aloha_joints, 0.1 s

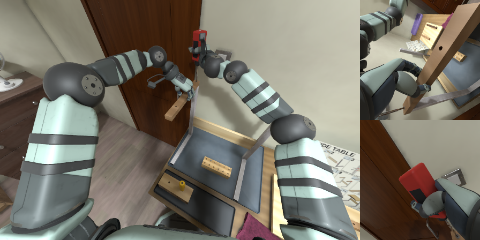R joints 95 18 112 72 26 41 -6, 731 12 638, 61 78 -11, 79 -61 4, 6, tips 16 27 100, 16 50 102, 4 43 101, -10 50 101. L joints 130 5 16 58 -50 -56 -63, 583 26 483, 28 -10 -95, 33 94 -1, 23, tips 12 -19 104, 19 -54 105, 5 -55 105, -8 -36 47. Torso joints 832. Base. Head 6 48. Camera 136 7 823, 66 7 -74, 10 -100 0
[2.265, 0.079, 0.271, 1.011, -0.874, -0.977, -1.102, 0.29, 0.012, -0.019, 0.104, 0.019, -0.054, 0.105, 0.005, -0.055, 0.105, -0.008, -0.036, 0.047, 1.662, 0.306, 1.947, 1.249, 0.456, 0.710, -0.100, 0.08, 0.016, 0.027, 0.100, 0.016, 0.050, 0.102, 0.004, 0.043, 0.101, -0.010, 0.050, 0.101, 0.832, 0.000, 0.000, 0.000, 0.097, 0.835]

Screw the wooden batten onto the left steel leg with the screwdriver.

[2.268, 0.078, 0.262, 1.023, -0.872, -0.964, -1.103, 0.10, 0.022, -0.067, 0.074, 0.016, -0.028, 0.092, 0.004, -0.031, 0.091, -0.008, -0.036, 0.047, 1.688, 0.285, 1.962, 1.231, 0.487, 0.751, -0.086, 0.00, 0.021, 0.062, 0.081, 0.017, 0.029, 0.093, 0.003, 0.040, 0.100, -0.010, 0.046, 0.099, 0.832, 0.000, 0.000, 0.000, 0.097, 0.835]
